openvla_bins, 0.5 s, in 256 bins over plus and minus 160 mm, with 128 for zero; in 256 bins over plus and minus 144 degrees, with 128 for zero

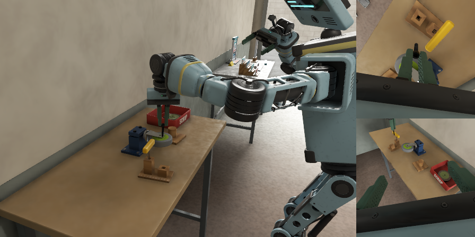R 354 -337 1319, -80 54 -28, -58 -56 59, 110. L -54 13 1000, -3 92 39, -99 2 -12, 12. Base. Camera 593, 3 -93 -38

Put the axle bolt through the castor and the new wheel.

128 128 128 128 128 128 255 114 110 211 128 117 123 0 128 128 128
